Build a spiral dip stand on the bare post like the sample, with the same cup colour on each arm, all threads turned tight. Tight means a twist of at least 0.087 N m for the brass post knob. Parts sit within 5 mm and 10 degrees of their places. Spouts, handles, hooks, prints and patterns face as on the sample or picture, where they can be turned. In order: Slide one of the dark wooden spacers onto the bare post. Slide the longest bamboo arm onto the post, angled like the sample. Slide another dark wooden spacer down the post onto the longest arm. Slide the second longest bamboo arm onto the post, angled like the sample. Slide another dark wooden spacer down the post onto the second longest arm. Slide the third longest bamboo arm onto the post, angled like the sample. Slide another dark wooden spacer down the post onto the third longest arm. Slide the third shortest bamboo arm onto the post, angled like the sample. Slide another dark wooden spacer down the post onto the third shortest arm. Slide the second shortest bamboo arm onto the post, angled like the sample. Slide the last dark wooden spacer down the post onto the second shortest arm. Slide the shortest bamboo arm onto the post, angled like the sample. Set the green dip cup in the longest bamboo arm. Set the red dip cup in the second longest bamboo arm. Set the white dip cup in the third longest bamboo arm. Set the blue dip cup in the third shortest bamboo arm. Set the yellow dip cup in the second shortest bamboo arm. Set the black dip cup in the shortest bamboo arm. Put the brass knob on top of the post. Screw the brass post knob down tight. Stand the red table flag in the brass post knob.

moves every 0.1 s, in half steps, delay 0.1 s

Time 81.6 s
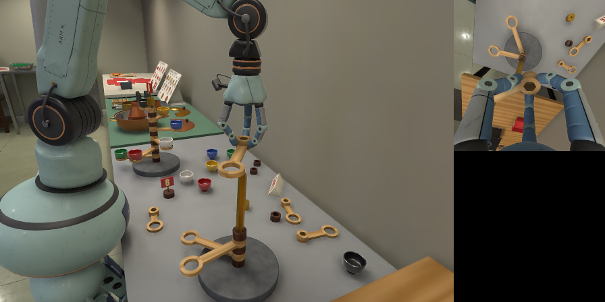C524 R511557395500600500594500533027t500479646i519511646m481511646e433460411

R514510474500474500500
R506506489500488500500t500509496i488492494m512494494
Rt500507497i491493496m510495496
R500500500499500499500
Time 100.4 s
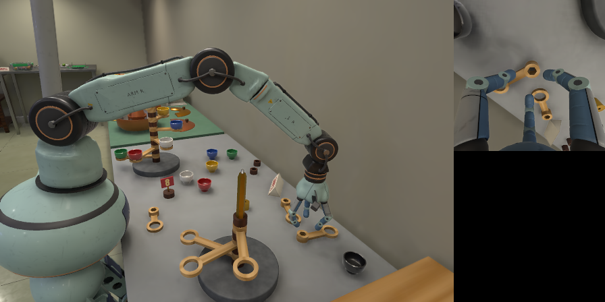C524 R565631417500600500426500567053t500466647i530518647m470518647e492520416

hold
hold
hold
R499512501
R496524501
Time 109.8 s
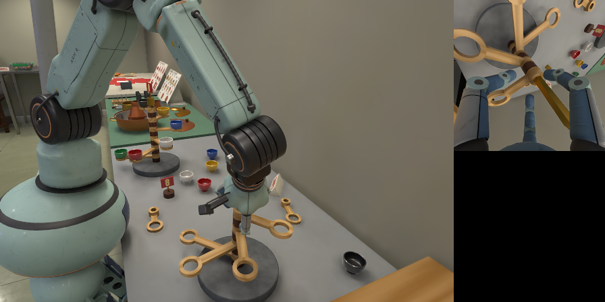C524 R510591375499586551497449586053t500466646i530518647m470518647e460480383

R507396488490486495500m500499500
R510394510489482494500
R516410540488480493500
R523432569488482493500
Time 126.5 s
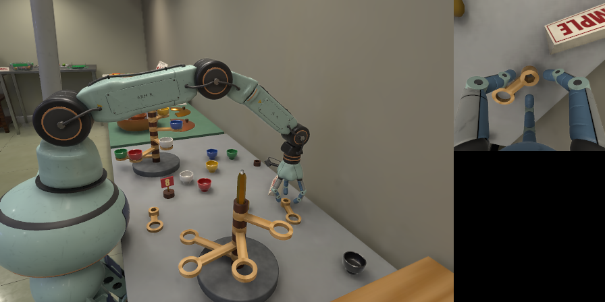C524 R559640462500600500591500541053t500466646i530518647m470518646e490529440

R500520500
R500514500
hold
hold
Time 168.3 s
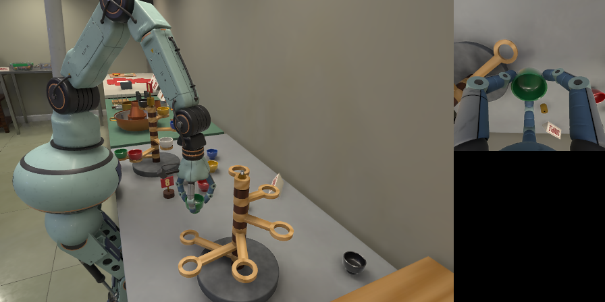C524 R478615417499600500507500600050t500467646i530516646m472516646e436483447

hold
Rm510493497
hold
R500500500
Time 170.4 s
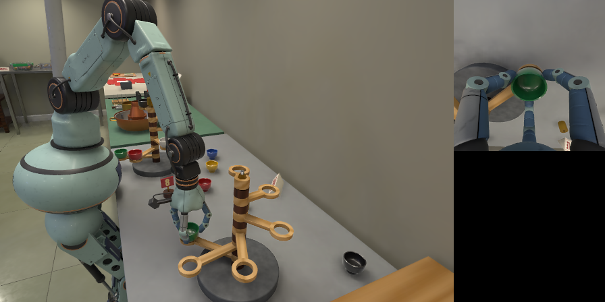C524 R476629403500600498511502599050t500467646i530516646m472515646e441494436

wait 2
Rt500506498i494495498m505496498
Rt500501500i499500500m501500500
Rt500498500i502501500m498501500
R500498500t500496500i503502500m496502500
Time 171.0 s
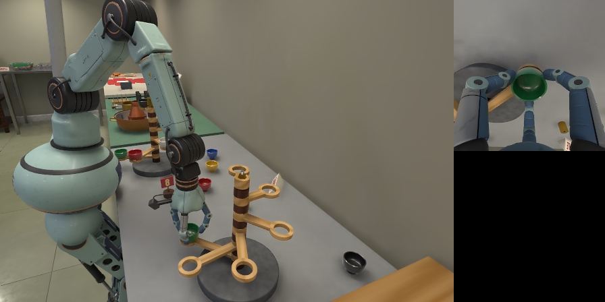C524 R476629403500600498511502599052t500466646i531517646m472516646e441494436

R500486500t500489500i509505500m490506500
R501470501i508505500m490506500
R501456510i506504500m493504500
R502448526500498500500t500498500i502502500
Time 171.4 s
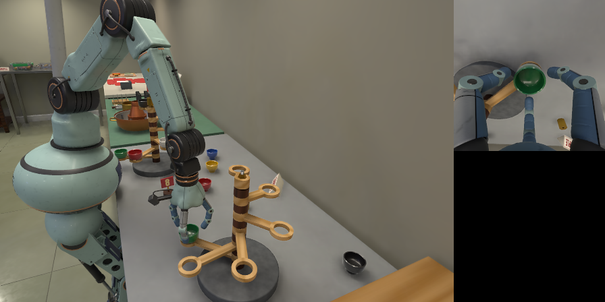C524 R476625403500600497511503599071t500456646i538521646m463521646e440492437

R504458557500494500500
R506472585501490501500
R508486602501486501500
R509494604501484501500
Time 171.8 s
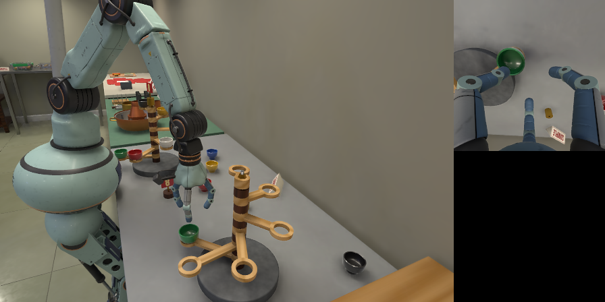C524 R477617417500600497505503600074t500455646i539522646m461522646e437484446

R508500602503484500500
R507502604504484502500
R506504606501482501500
R508504605501480501500
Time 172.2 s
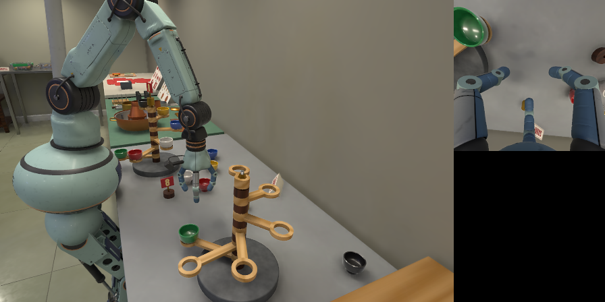C524 R479617439500600498493502600074t500455646i539523646m461522646e437481458

R508504605503480500500
R505506605503478500500
R505508605503478500500
R507510604503478500500
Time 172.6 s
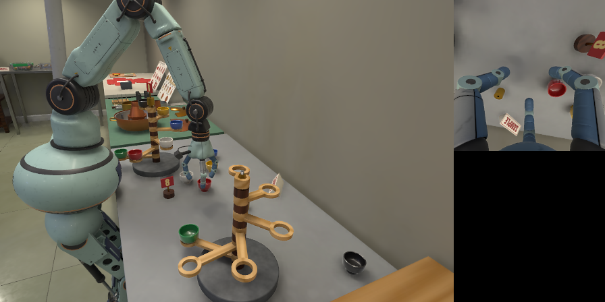C524 R480618462499600499477501597074t500455646i539523646m461522646e438480470

R505514602503478500500
R505520596503480500500
R505530578503484500500
R504536554501490499500
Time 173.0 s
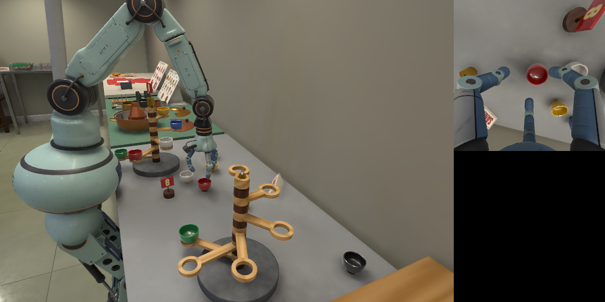C524 R481622483500600500462500593074t500455646i539523646m461522646e440482481

R502532526
R500524508
R500512500
hold
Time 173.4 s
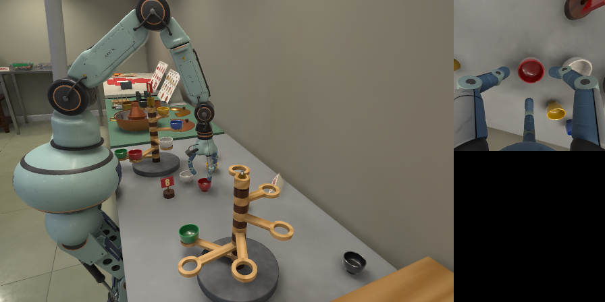C524 R481628488500600500460500592074t500455646i539523646m461522646e444487486

hold
hold
hold
R497512500500498500500
R496526501
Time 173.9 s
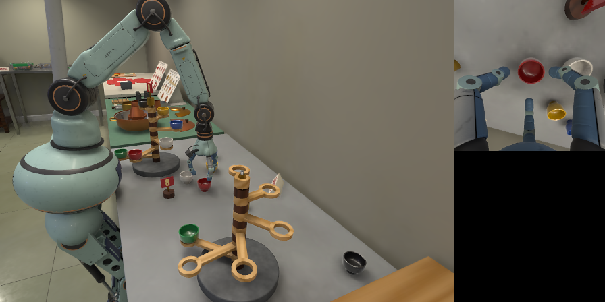C524 R481628488500600500460500592074t500455646i539523646m461522646e445487486

R496536501
R497540500
R499536499
R500528500
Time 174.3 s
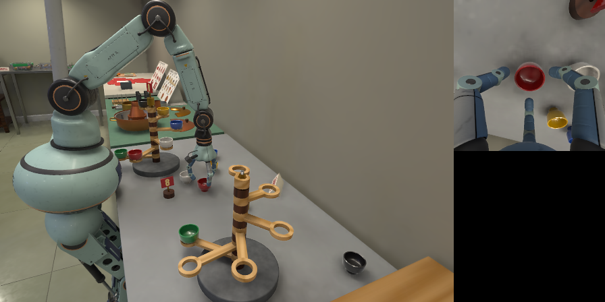C524 R481635488500600500459500591074t500455646i539523646m461522646e449492486

R500520500
R499514501
R500508500
hold
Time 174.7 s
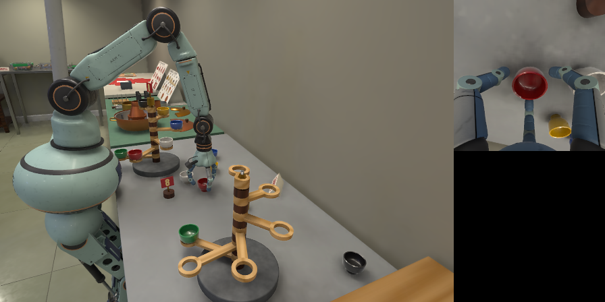C524 R481640488500600500459500591074t500455646i539523646m461522646e451496487

hold
hold
Rt500512500i490494500m510495500
hold
Rt500512500i490494500m510494500
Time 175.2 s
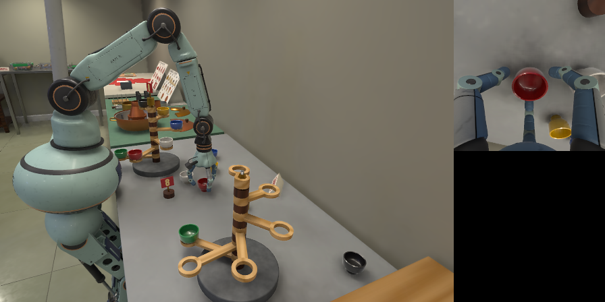C524 R481640488500600500459500591070t500457646i537522647m463521646e452496487

R500496500t500502500i498499500m502499500
R500482500t500504499i494496498m505497499
R500466494500502500500t500508497i488493496m510494497
R499448473500512500500t500511496i486491495m513493495
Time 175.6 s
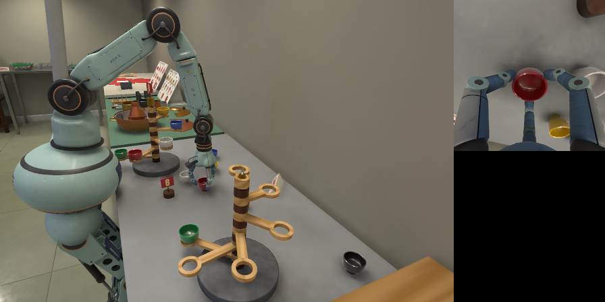C524 R481639488500600500459500591053t500466647i530518647m471517646e451495486

R499438446501524501500t500510497m512494496
R501442428501532501500i488492496
R501458419499536501500
R500468415499538501500
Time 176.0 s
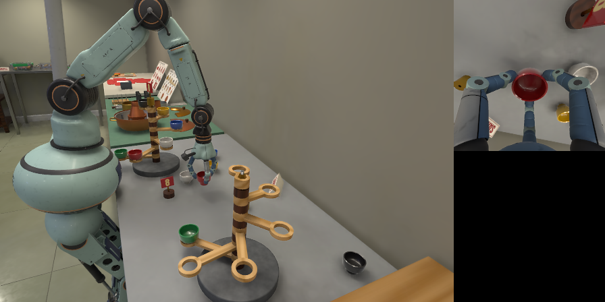C524 R481627478500600501474499596050t500467646i529517646m472516646e444486480

R500474415499538501500
R500476415499538501500
R501476414500540500500
R500478415500538500500
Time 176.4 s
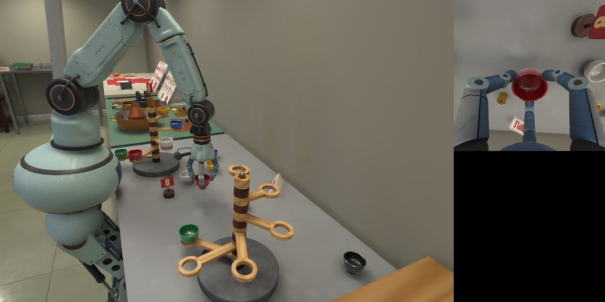C524 R481621460499600500502500600050t500467646i529517646m472516646e441482469

R500480412497538500500
R500480412497538500500
R499480414500538500500
R499480411500538500500
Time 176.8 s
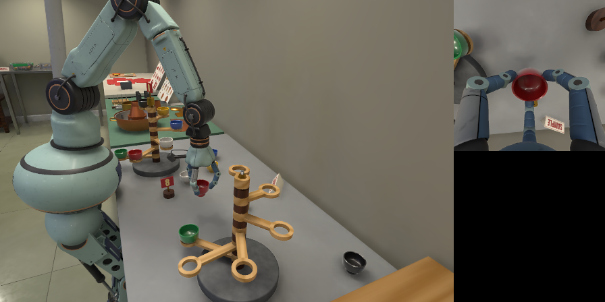C524 R481616441500600500531500595050t500467646i529517646m472516646e438481460

R500482409500538500500
R500482409500538500500
R499480408500538500500
R500478404500538500500
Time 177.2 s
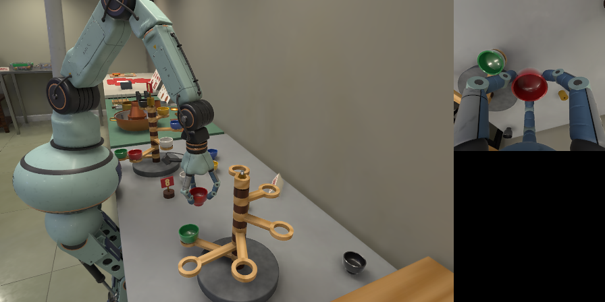C524 R480612422500600501557499582050t500467646i529517646m472516646e436482450

R502480397500538500500
R505482394500532500500
R508482391499526499500i488491495m510493496
R515486390499516499500
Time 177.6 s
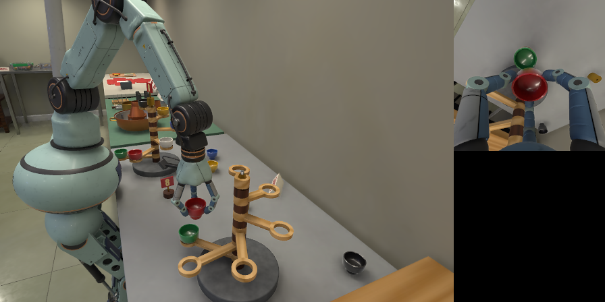C524 R481608400500600502577499564050t500467646i529517646m472516646e434485439

R520490393497504500500
R523496407499494501500
R522500427499490501500
R517502451497492500500
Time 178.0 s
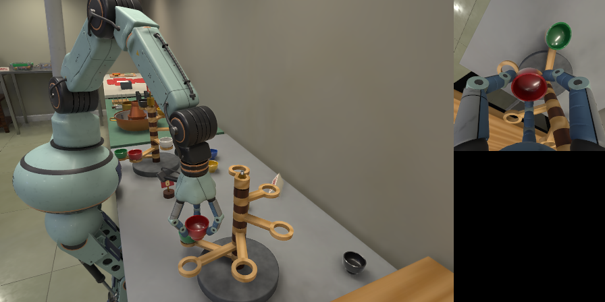C524 R485606377500600502580499560049t500467646i529517646m472515646e435494428

R511504471497496500500
R505502487
hold
R500500500
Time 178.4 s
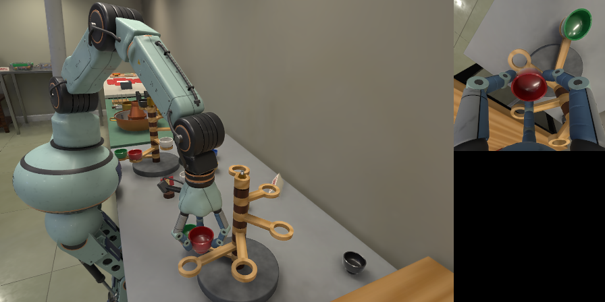C524 R487606370500600501578500563049t500467646i529517646m472515646e436499423

hold
hold
hold
R490506495499500499500i489491496m511495497
R481514488497500497500
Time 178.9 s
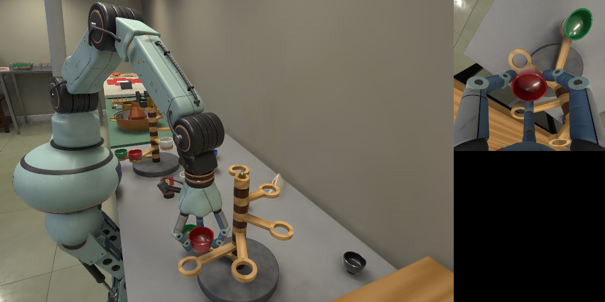C524 R487606370500600500578500563049t500467646i529517646m472515646e436499424

R472524485499500496500
R472532485499500496500
R479534489
R490532495499500499500
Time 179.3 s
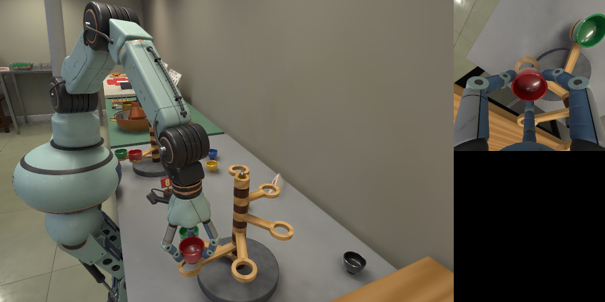C524 R482612367503600499578499563050t500467646i529516646m473516646e434499421

R497526497
R499520499
R500516500
R500514500m509494497
